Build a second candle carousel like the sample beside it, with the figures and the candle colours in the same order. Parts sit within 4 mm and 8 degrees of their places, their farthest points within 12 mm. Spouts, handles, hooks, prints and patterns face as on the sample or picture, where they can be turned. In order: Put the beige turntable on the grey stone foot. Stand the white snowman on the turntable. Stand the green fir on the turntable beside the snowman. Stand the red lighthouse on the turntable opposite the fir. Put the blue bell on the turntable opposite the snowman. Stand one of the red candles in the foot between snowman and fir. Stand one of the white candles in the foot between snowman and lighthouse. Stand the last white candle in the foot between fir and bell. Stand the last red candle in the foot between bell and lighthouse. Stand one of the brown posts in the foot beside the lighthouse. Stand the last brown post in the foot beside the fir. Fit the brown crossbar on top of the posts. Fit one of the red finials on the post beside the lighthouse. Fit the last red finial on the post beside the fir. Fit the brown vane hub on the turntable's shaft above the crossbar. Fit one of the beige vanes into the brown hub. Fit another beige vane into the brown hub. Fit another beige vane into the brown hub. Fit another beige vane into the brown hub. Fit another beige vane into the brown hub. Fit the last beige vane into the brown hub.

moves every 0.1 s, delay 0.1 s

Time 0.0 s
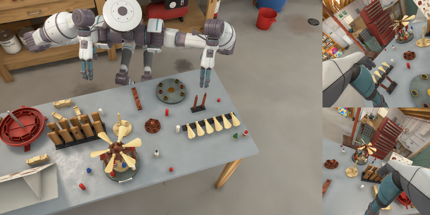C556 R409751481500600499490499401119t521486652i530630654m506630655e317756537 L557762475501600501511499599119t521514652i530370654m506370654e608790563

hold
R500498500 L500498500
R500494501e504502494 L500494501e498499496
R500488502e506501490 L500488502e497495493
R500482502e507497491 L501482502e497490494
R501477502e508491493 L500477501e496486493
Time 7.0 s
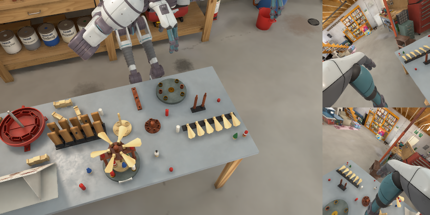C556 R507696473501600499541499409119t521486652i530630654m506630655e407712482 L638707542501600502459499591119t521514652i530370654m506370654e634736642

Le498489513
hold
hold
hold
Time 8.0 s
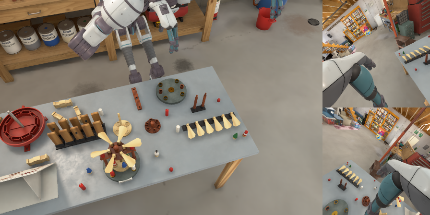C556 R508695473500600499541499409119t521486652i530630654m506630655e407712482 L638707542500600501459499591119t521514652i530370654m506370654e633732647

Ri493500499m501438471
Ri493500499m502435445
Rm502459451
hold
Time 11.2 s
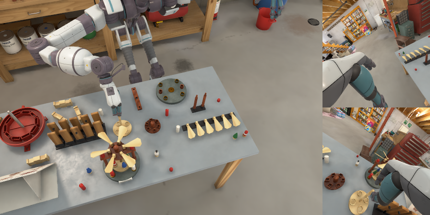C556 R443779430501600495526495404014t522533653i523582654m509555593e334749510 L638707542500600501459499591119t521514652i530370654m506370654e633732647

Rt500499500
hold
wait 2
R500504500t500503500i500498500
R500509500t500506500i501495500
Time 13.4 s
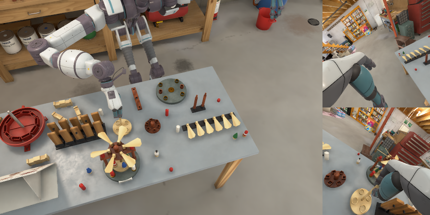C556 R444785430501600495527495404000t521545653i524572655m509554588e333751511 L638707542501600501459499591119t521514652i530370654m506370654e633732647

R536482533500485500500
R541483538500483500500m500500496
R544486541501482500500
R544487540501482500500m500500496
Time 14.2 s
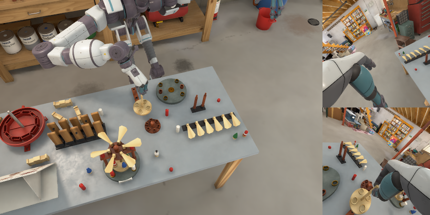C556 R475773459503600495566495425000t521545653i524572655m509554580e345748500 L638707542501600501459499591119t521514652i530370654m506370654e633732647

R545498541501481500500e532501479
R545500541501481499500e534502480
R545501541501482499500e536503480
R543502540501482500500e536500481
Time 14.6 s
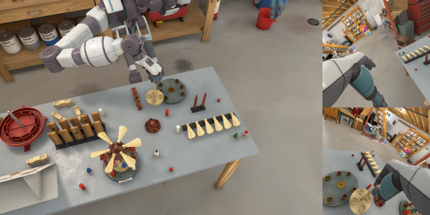C556 R494772476504600496583495445000t521545653i524572655m509556578e357748492 L638707542500600501459499591119t521514652i530370654m506370654e633732647

R539502536500484500500
R534503531501486499500
R527506524501489499500
R520508518501492499500
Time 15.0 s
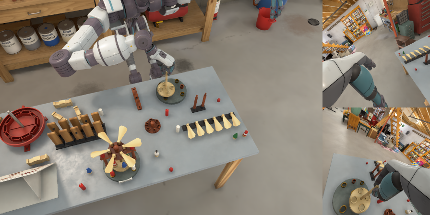C556 R510773491504600497594495466000t521545653i524572655m509556578e372749485 L639707542500600501459499591119t521514652i530370654m506370654e633732647

R513507512500495500500
R508505508500496500500
R504502504
hold
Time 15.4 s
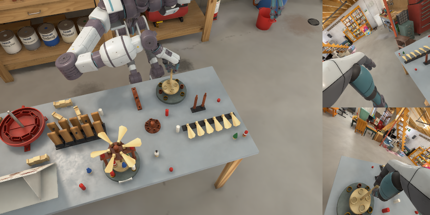C556 R516776497504600498596495474000t521545653i524572655m509556578e379751482 L638707542501600501459499591119t521514652i530370654m506370654e633732647

hold
hold
hold
R500502500501502499500
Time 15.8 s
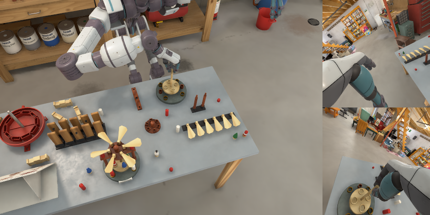C556 R517776498505600498597495475000t521545653i524572655m509556578e379751482 L638707542500600501459499591119t521514652i530370654m506370654e633732647

R501504500501504499500
R501505500
R501505500
R500505500
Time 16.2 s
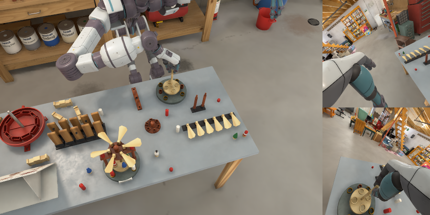C556 R517777498505600499596494471000t521545653i524572655m509556578e379752482 L638707542500600501459499591119t521514652i530370654m506370654e633732647

R500506500e497501500
R500506500e497501500
R500505500e498502500
R500504500e499501501
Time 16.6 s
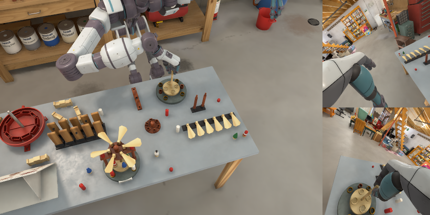C556 R517780497505600499596494471000t521545653i524572655m509556578e379753482 L638707542500600501459499591119t521514652i530370654m506370654e633732647

R500505500
hold
Rt502509497
hold
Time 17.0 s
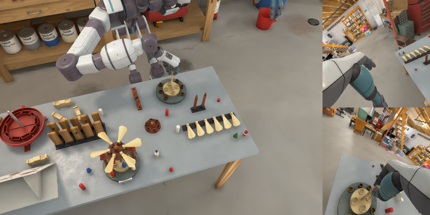C556 R517782497505600499596495471000t521545653i524572655m509556578e378753483 L638707542500600501459499591119t521514652i530370654m506370654e633732647

R500500500
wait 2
Rt501505499i501495499
R500501500t500501500i500500501
Rt500499500i500501500
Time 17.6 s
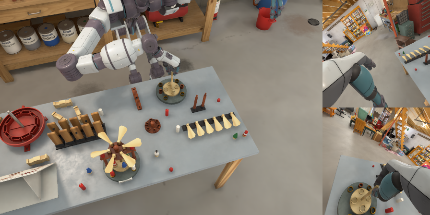C556 R517782497505600499596494471000t521544653i524573656m509556578e378753483 L638707542500600501459499591119t521514652i530370654m506370654e633732647

hold
Rt500499500i500501499
R500499500t500499500
R500488500t500495500i499505500m500500501
R499478497500501499500t501491500i499508500m500500502
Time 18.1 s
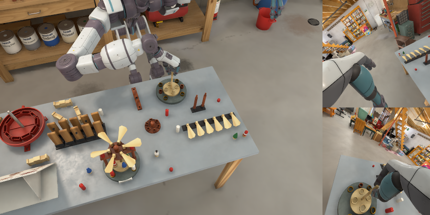C556 R517781497505600499596495471003t521542653i524574655m509556578e378753483 L638707542500600501459499591119t521514652i530370654m506370654e633732647

R498478489500503499500t500489500i498511500m500498509
R495487479501506500500t500489500i499511500m500498511
R492496463501511500500m500499506
R489502450501515499500m500500503e486499505
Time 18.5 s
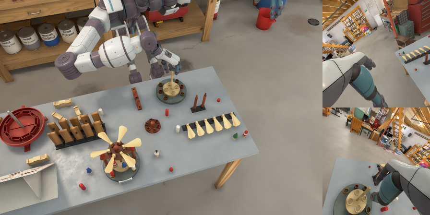C556 R516774492506600499594494466020t521530653i522586655m509554588e378750483 L638707543500600501459499591119t521514652i530370654m506370654e633732647

R487507441501518498500m499500503e484502506
R486510437502519498500m499500505e488505505
R486512435501519498500m500500503e491506504
R486515435501519499500m500500502e493506503
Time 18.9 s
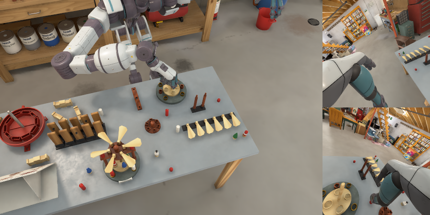C556 R510777468508600501582494444023t521528653i522589655m508554592e372751485 L638707542501600501459499591119t521514652i530370654m506370654e633732647

R486517436501519498500e497507502
R485519436500519498500e499508501
R485521437500519498500e502510500
R486522437500519498500e504509499
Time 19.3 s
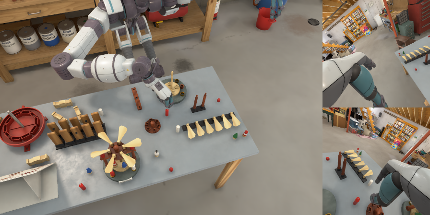C556 R505784442511599500565493424023t521528653i522589655m508554592e370754486 L638707542501600501459499591119t521514652i530370654m506370654e633732647

R487524438499519498500e507510498
R487526438499519498500e510511497
R487528440499518498500e513511496
R488530441499518498500e514512496
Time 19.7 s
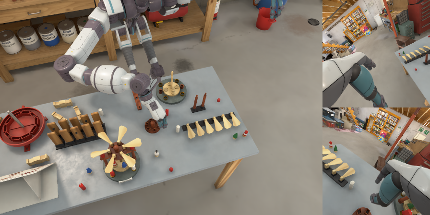C556 R499793417513599498543493410023t521528653i522589655m508554593e373758485 L638707542501600501459499591119t521514652i530370654m506370654e633732647

R489528446499516498500e517513495
R491525453499514498500e516512496
R492522462499512499500e515508496
R494517471498510499500
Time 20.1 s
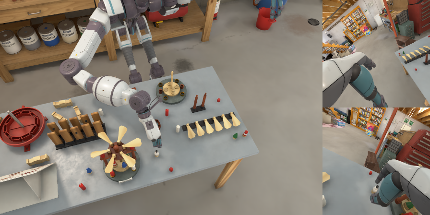C556 R494804396515599496523493403023t521528653i522589655m508554593e379763483 L638707542501600501459499591119t521514652i530370654m506370654e633732647

R496511480498507500500
R498508487499504500500
hold
R500502498
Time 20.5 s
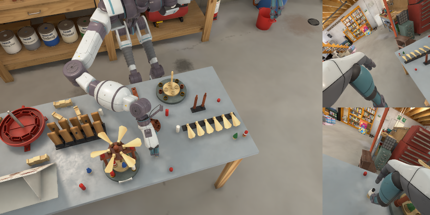C556 R493808388515599494514492401023t521528653i523589655m508554593e383764482 L638707542501600501459499591119t521514652i530370654m506370654e633732647

hold
hold
hold
R501505500t500504500i500495500
R501510500t500505500i500494500
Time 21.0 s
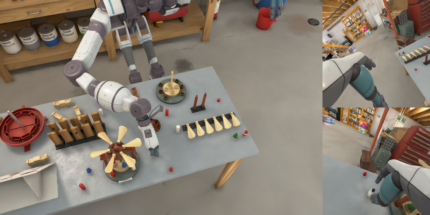C556 R493808388515599494514491401023t521528653i523589655m508554593e384765482 L638707542500600501459499591119t521514652i530370654m506370654e633732647

R501515500t500505500i500494500
R501517499t500504500i501494500
R501516499t500504500i501494500
R500513500t500504500i501494500
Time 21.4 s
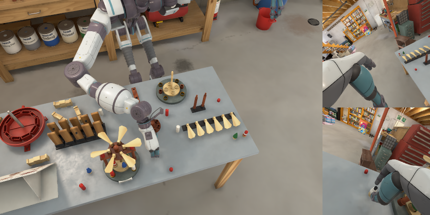C556 R493814387515599494514491401014t521533653i523581655m508554593e384767482 L638707542500600501459499591119t521514652i530370654m506370654e633732647

R500509500t500504500i500494500
R500505500t500504500i500494500
Rt500505500i501494500
Rt500505500i501494500
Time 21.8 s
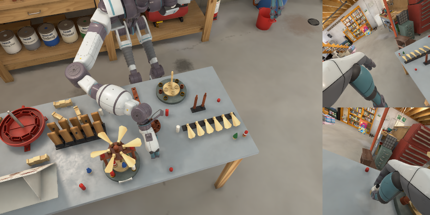C556 R493818387515599494514491401006t521538653i524574655m508554593e384769483 L638707542500600501459499591119t521514652i530370654m506370654e633732647

Rt500502499i501497499
Rt501505498i501494497m500500498
R500501500t501509497i501491496m500499496
Ri501491497
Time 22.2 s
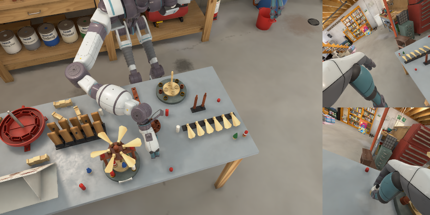C556 R493818387515599494514491401004t522539653i524572655m508554592e384769483 L638707542500600501459499591119t521514652i530370654m506370654e633732647

Rm500500496
R500499501m500500496
R501491504500499500500m500500496e496493500
R503483511500497500500m500500496e494490500
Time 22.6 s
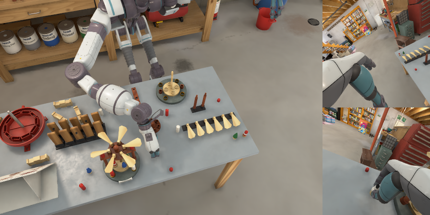C556 R493817388515599494514491401002t521540653i524571655m508554586e384769483 L638707542500600501459499591119t521514652i530370654m506370654e633732647

R506478524500492500500e488490502
R509481537500487500500t501509498m500500496e482493505
R512483549500483500500e479494506
R514483555500481500500m500500497e478494507
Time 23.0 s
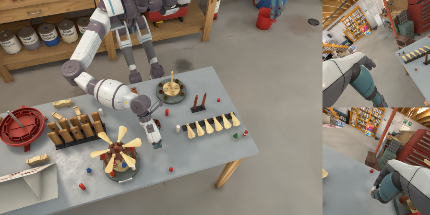C556 R496810399516599495527491404002t521540653i524571655m509554582e380766483 L638707542500600501459499591119t521514652i530370654m506370654e633732647

R516485559501480500500m500501498e482495506
R516485560501480500500e486495505
R516488561502480500500e487496505
R516488561502479500500m500501499e489496504
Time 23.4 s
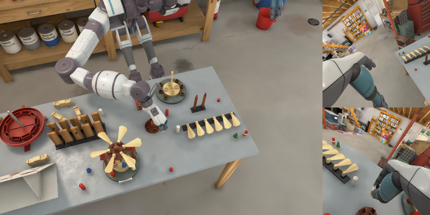C556 R502804423516599499551490415003t521540653i524571655m509555580e372764486 L638707542500600501459499591119t521514652i530370654m506370654e633732647

R516489561501479500500e492497503
R516489561501479500500e494497502
R517493562502479500500e499498500
R518498561502479500500e502500499
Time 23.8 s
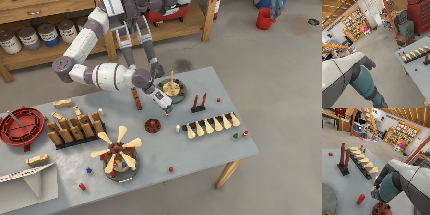C556 R509799447515599503573491433003t521540653i524571655m509556579e368762487 L638707542500600501459499591119t521514652i530370654m506370654e633732647

R517504561502479500500e503504499
R516506559501480500500e506505498
R515508554501482500500e508506497
R514507547501484500500e508506497
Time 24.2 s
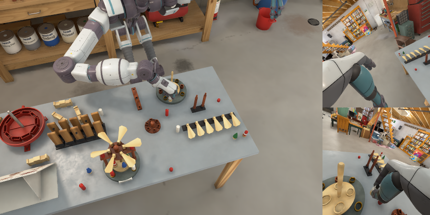C556 R515801472513599507589492455003t521540653i524571655m509556579e370763487 L638707542500600501459499591119t521514652i530370654m506370654e633732647

R511507538502487500500e509505497
R508507530501489500500
R505507520501493500500
R504505512501496500500
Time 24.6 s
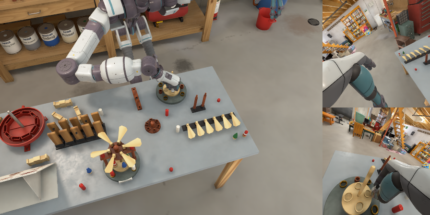C556 R519804486511599510595492471003t521540653i524571655m509556579e373765486 L638707542500600501459499591119t521514652i530370654m506370654e633732647

R502503506501498500500
hold
hold
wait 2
R500503500501500501500
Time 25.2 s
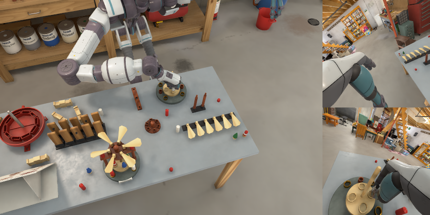C556 R520805488511599511596492474003t521540653i524571655m509556579e374766485 L638707542500600501459499591119t521514652i530370654m506370654e633732647

R501506501502500502500
R501507501t502509498
R501507500
R500506500
